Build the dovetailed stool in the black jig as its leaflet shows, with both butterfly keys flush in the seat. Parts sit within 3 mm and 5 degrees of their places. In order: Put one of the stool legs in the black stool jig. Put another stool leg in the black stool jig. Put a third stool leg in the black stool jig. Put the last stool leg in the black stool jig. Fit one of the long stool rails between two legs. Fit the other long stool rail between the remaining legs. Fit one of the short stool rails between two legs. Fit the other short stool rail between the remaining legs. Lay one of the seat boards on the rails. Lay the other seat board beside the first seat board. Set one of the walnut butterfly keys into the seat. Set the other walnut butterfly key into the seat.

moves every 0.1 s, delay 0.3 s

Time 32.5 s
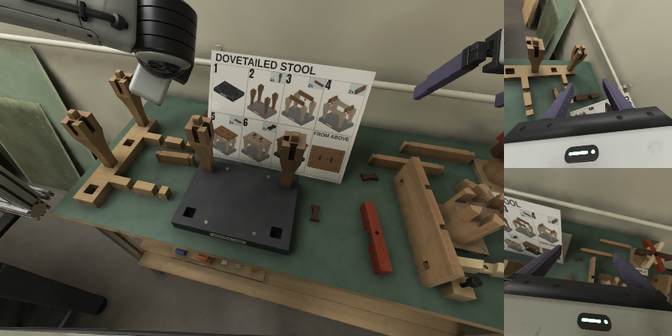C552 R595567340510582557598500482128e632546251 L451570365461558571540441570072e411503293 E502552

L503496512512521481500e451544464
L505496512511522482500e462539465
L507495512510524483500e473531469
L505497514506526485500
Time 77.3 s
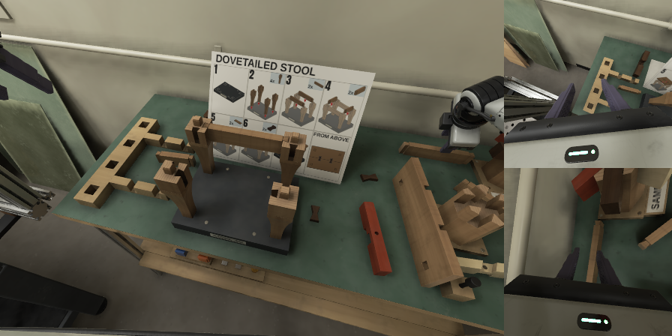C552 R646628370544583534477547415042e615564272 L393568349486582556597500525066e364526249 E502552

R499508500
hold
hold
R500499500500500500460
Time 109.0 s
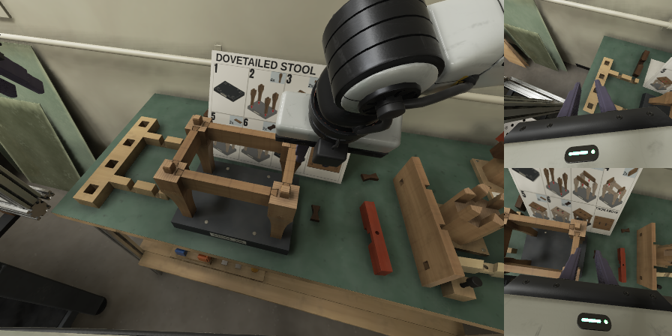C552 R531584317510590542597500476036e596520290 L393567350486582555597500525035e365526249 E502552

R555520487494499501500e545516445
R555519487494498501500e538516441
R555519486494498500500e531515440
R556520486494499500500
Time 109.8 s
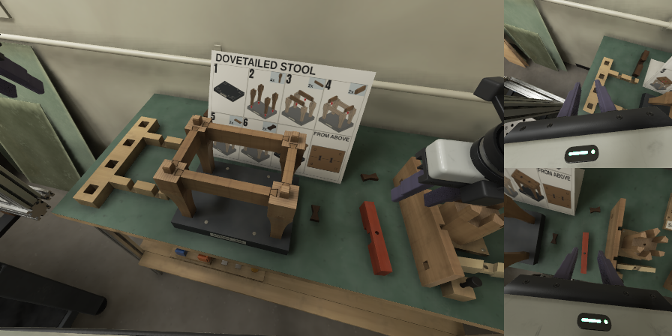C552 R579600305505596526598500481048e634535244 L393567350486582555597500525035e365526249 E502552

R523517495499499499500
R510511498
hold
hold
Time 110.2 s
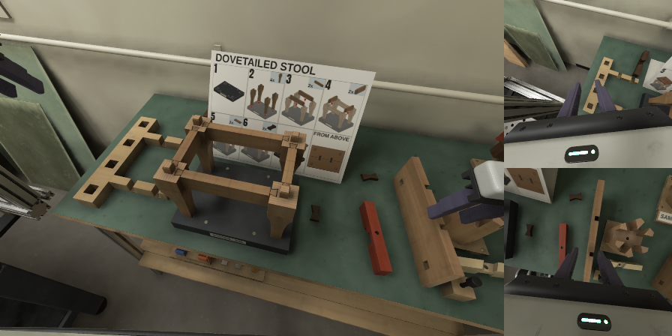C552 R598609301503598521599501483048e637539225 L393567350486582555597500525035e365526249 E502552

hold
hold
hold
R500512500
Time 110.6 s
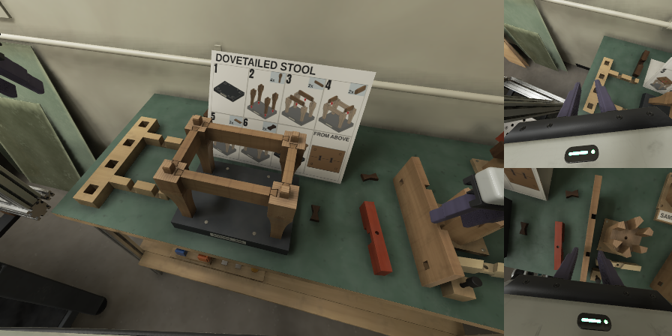C552 R599611300504598520599500483048e637539223 L393567350486582555597500525035e365526249 E502552

R499524500
R499529500
R500528500
R500524500
R500517500
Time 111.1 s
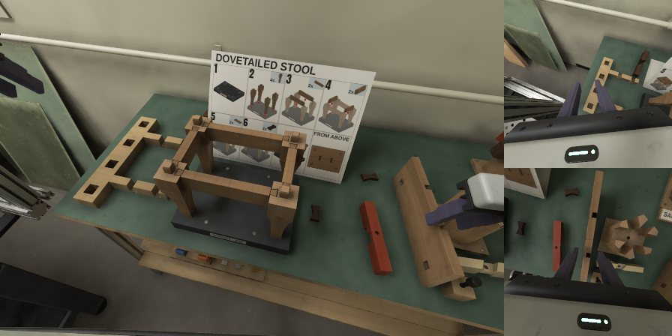C552 R599616300504598520599500484048e637539224 L393567350486582555597500525035e365526249 E502552

R500509500
hold
hold
R500500500500500500460
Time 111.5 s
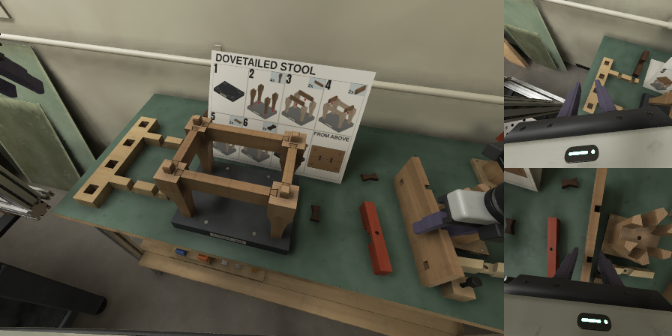C552 R599625301504598520599500484048e637540227 L393567350486582555597500525035e365526249 E502552

R500500500500500500460
R500500500500500500460
R500500500500500500462
hold
hold
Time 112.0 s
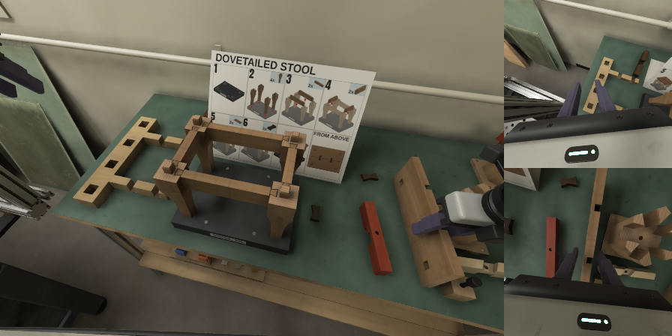C552 R599627301504598520599500483038e637540227 L393567350486582555597500525035e365526249 E502552

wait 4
R500492500
R500483500
R500475501
R498470501501499499500
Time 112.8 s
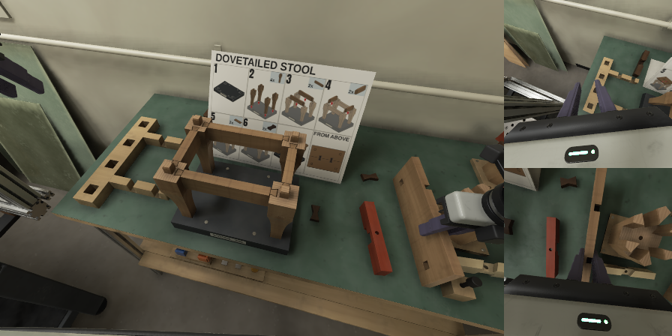C552 R599627301504598520599500483018e637540227 L393567350486582555597500525035e365526249 E502552

R494460506501494497500
R489451511500489495500
R484451514500483492500
R482456517501479489500e495489534
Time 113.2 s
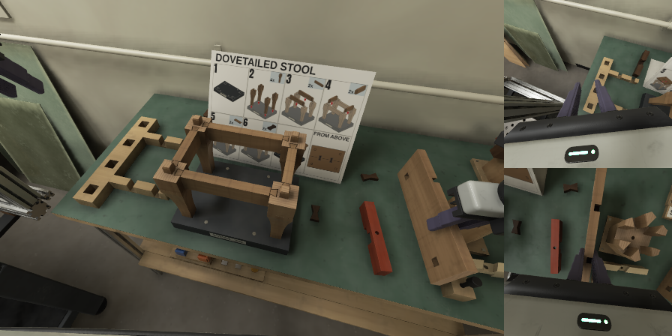C552 R599618300504598520599499484018e637540225 L393567350486582555597500525035e365526249 E502552

R481460518502477489500e492486536
R480462519502477489500e492485534
R480463519503477489500e491484530 L500500500
R480462519505477490500
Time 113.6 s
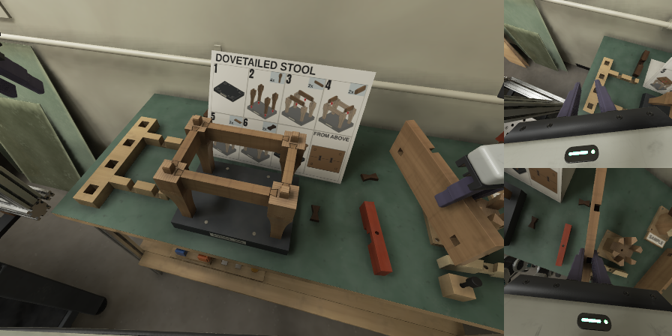C553 R593598306510597521599488508018e636537236 L393567350486582555597500525035e365526249 E502552

R480462519506477490500
R479462520506477491500
R478463521507477491500
R478463520508477492500 L502499500500500500540
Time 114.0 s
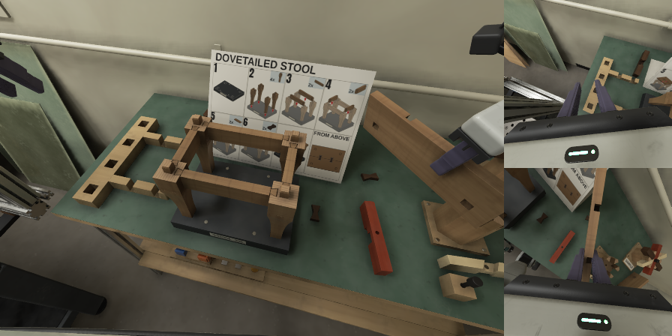C553 R584581314517594529587472541018e632529250 L393567350486582555597500525035e365525249 E502552

R478462520509477493500 L510494500500501499540
R478462520510477494500 L522488501500503499540
R476463521511477495500 L542488504501509497540
R475463521511478495500e496489503 L559491506501516494540
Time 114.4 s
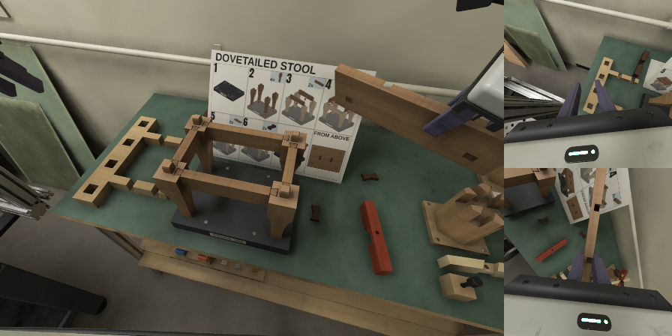C553 R575565323517588543563456564018e627523258 L394567350486582555597500525035e365525249 E502552

R473464522511478496500 L567494505500521492540
R470468523511477497500 L570495505500524491538
R467475525512477499500 L571496504499526490500e511489519
R465483526512477500500 L571495504498526489500e513489522
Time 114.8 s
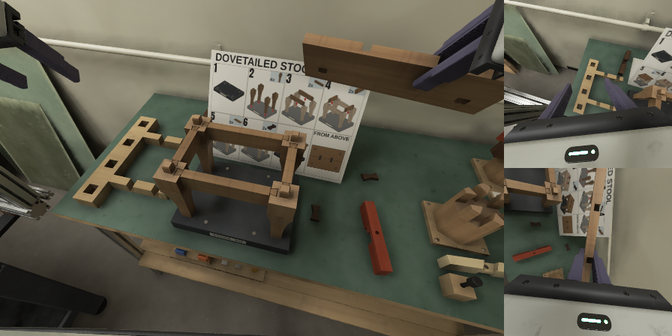C553 R566551331508581558537443574018e625518261 L407563351494582557599496515081e367520254 E502552

R467500525512477500500 L571494503498525490500e517489527
R471519521512477501500 L570494502497525490500
R478533514512477503500 L570494502496526490500
R484540507511477504500 L570494502496526491500
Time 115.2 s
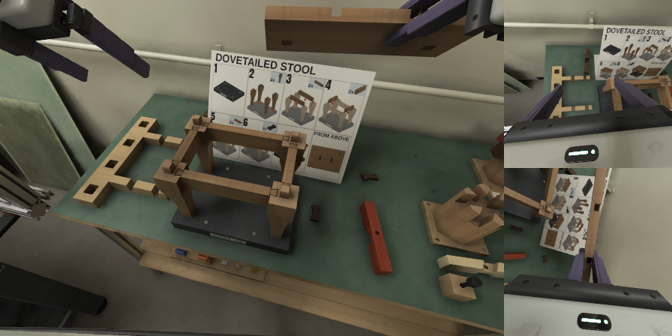C553 R551539343486569571505429570018e623518264 L441560352529582550595481476127e372515263 E502552

R489548503509480504500 L569494501495525492500
R492552501507483504500e511525481 L568494499494525492500
R495545500504489503500e507518488 L567495499494525492500
R499533499502496502500e503511494 L565498499494523493500
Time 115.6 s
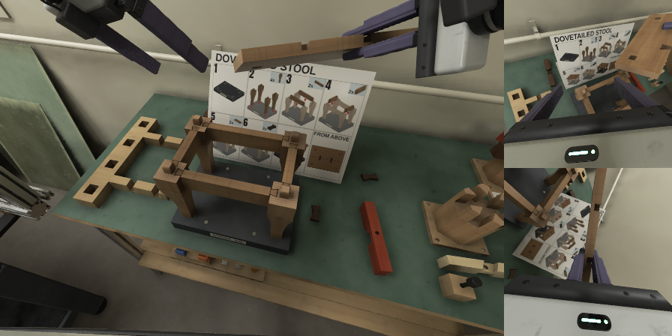C553 R541551350459556572484418555018e628531260 L471558353555579529576467444127e384514278 E502552

R500518498 L562508497495518495500
L556517496497512497500
L541521496499506498500
L526519497
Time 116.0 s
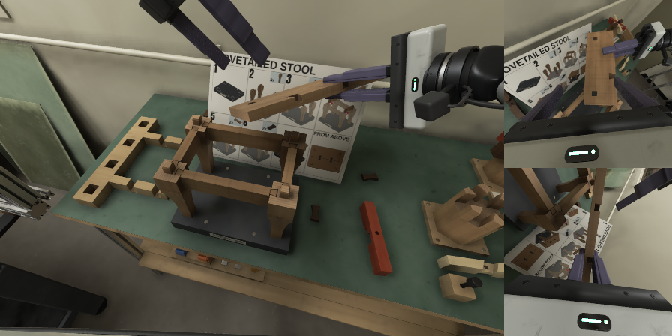C553 R538570351446549568478413545018e631539255 L501556352568573498548454425127e406517297 E502552

L512511499
L503504500
hold
hold
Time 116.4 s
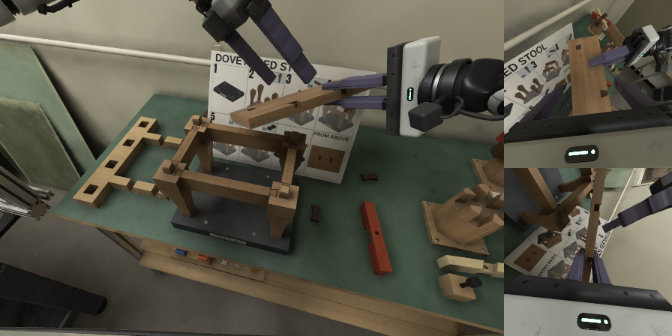C553 R538571351446549568478413545018e631539254 L519564350569571487537450422127e421523304 E502552

hold
hold
hold
L507506499e505498501
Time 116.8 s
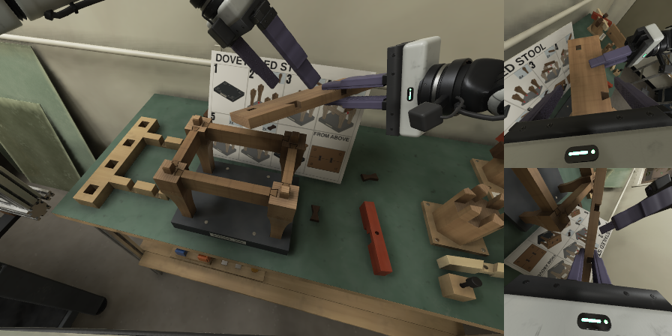C553 R538571351446549568478413545018e631539254 L520565350569571488537450422127e422524304 E502552

L514513497
L516516496
L515516497
L512513498
L509510498
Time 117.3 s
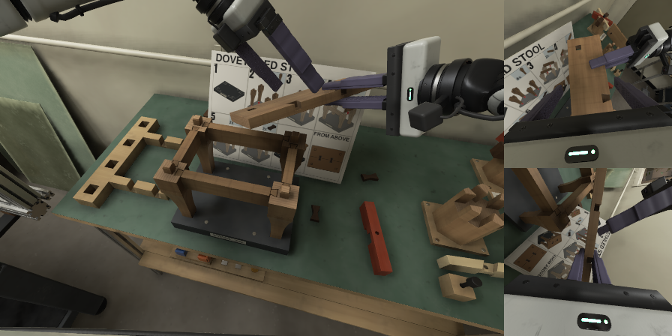C553 R538571351446549568478413545018e631539254 L522567350569571488537450422127e423524305 E502552

L505505499
hold
L500500500500500499500
L500500500500500499460
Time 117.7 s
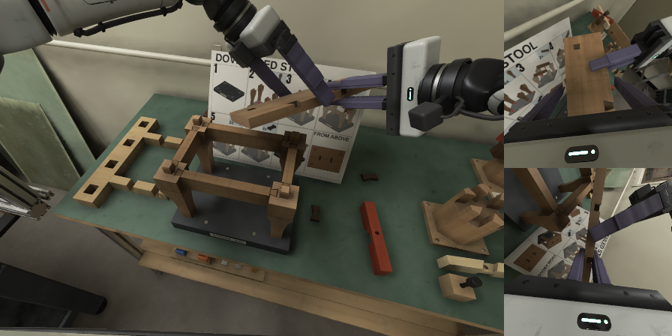C553 R538571351446549568479413545018e631539254 L529574348569571488537450422127e426526306 E502552

L500500500500500500460
L500500499500500500460
L500500499500500500460
L499500500500500500460
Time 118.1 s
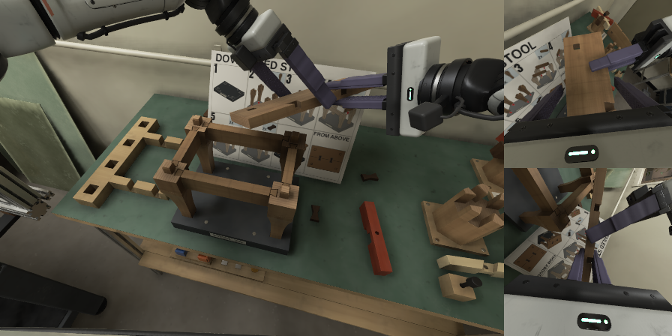C553 R538571351446549568478413545018e631539254 L529574348570571488537450422127e426527306 E502552

L499500500500500500490
L500500500500500500490
L500500500500500500490
hold
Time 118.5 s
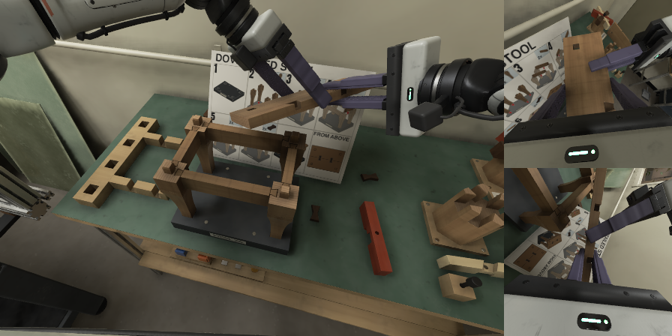C553 R538571351446549568479413545018e631539255 L529574348570570488537450422103e426527306 E502552

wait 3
R500500500500500500522
R501499499
R507494492
R514487482
R524481471
R532478465499502500500 L499496499501501500500
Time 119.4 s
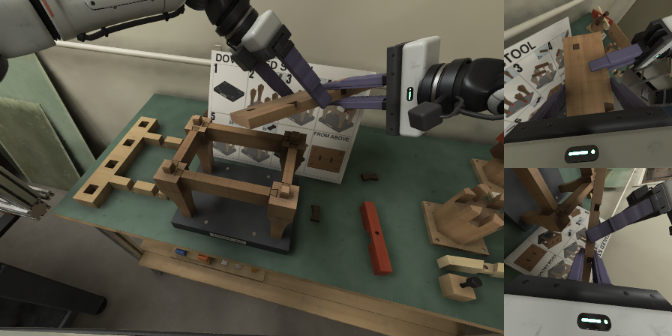C553 R539571350446549568478413545025e631539254 L529575348570570488537450422103e426527306 E502552

R543486464496508499500 L492494498503504501500
R551497467493514498500 L484492496505508502500
R553508473490520499500 L475495493509514504500
R553517479488525500508 L469499491514519505500
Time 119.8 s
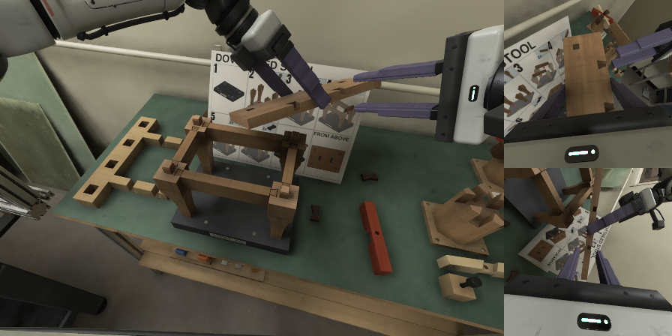C553 R548564340447549569479413546040e635537239 L529575348569571487536450421103e426527306 E502552

R553520481487528500500 L465503491517522504500
R553520481487529501500 L465506490517524503500
R553520481487529503500e499503483 L466507491517523501500
R552520480487528505500e499504485 L468507491516522499500
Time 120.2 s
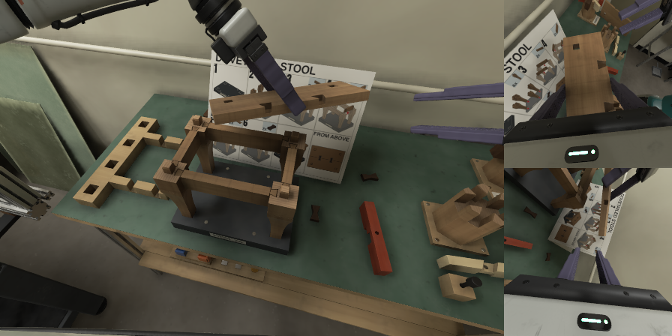C553 R573567326471560574497422562040e637538218 L517573345561577485518468407103e422524304 E502552

R551519480488528506500e498502485 L472508492513519498500
R551519479489529506500e498500486 L477509494510514498500
R550519479490529507500e498501486 L486511496505508499500
R549518479492528509500e497502486 L493511498502503500500e494503498
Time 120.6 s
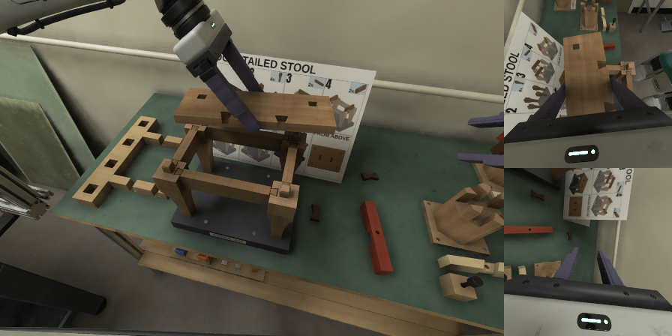C553 R595574318497573568530435570048e635538209 L503576341556581485485493401103e411525301 E502552

R549518479493528510500e496502486 L497507500e497501499
R548518479494528511500 L499502500e498500499
R547518479495528511500 Le500500500
R546517479496528511500
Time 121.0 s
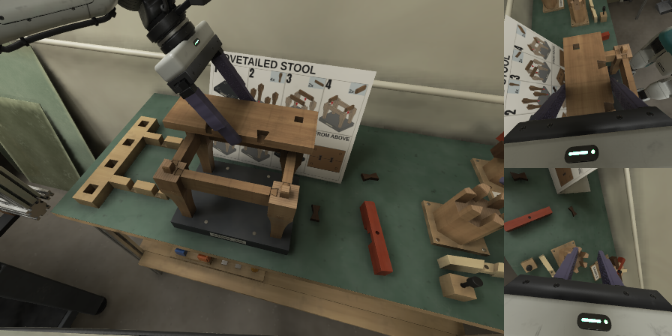C553 R617583308514582555565451557048e634540202 L497582340556582485474500403103e405529299 E502552

R546516479498528512500
R546517479500527512500
R546517480501528512500
R546516481502528511500e496504491
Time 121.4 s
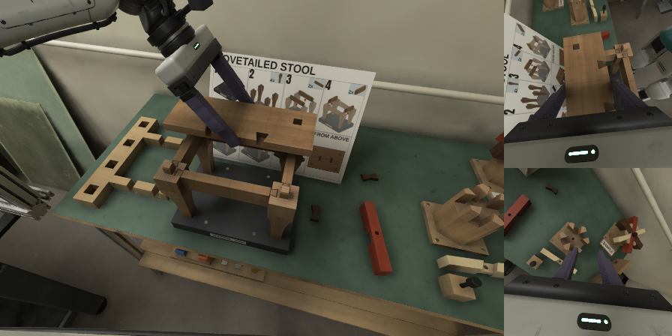C553 R637591299519589542591468526048e632540197 L497582340556582485474500403103e404529299 E502552

R546516481504528511500e496505491
R547516481505527510500e497504494
R549518479505523508500e498503496
R548519481505518506500e499503498
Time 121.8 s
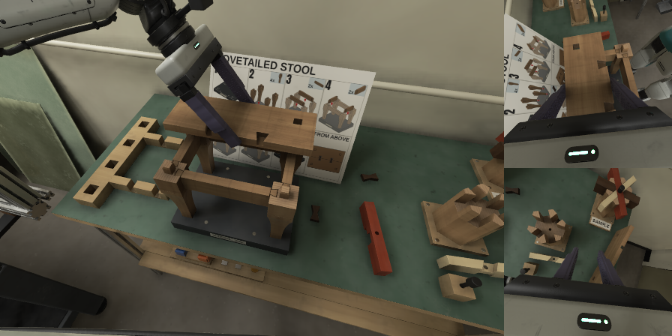C553 R657598290519591537598486485048e630540192 L497582340556582485475500403103e404529299 E502552

R537520485503511503500e500505501
R523518491e501502502
R510510496e501500502
R503503498500500499500
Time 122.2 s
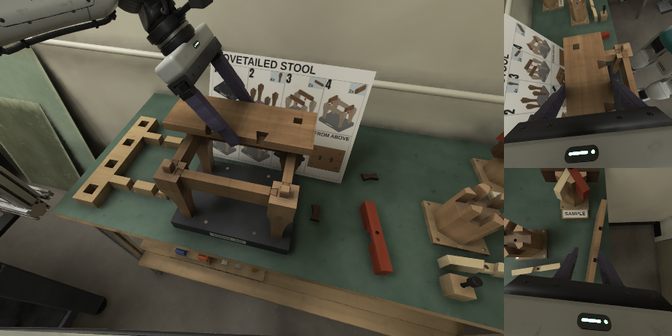C553 R677606281519591537589500454048e629541190 L497582340556582485475500403103e404529299 E502552

hold
hold
hold
L500501500
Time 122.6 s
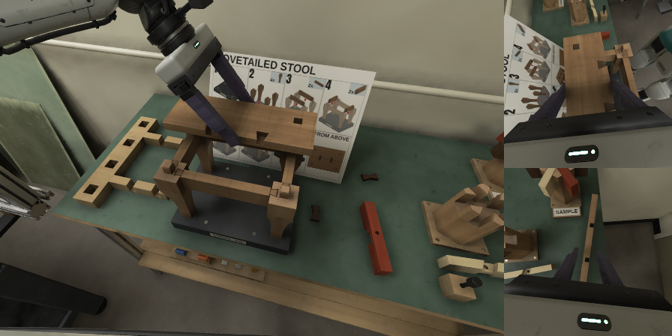C553 R681610280520591537588500453048e629543190 L497582340556582485474500403103e404529299 E502552

L500503500
L500504500
L500504500
L500504500
L500504500
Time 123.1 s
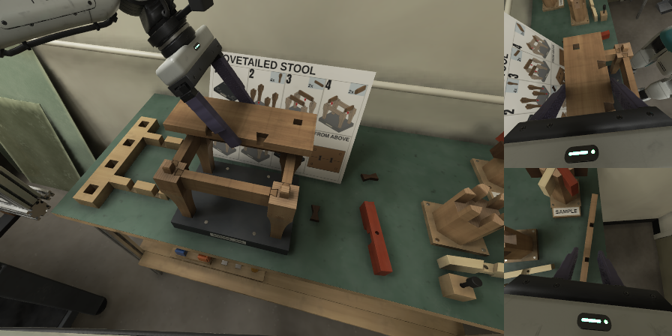C553 R681610280520591537588500453048e629543190 L497582340556582485475500403103e404529299 E502552

L500504500
L500504500
L500504499500500499500
L500503499
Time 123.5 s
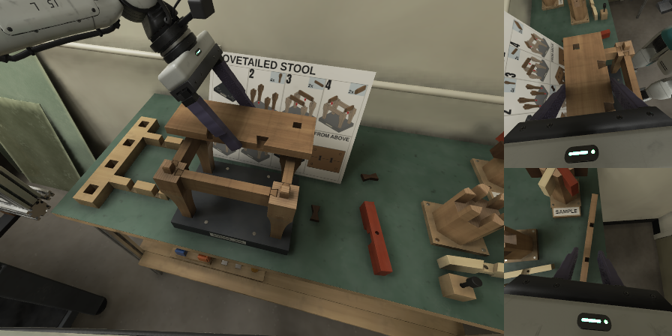C553 R681610280520591537588500453048e629543190 L497585340556582485475500403103e404531299 E502552

L500503500
L500504501
L500504500
L500504500
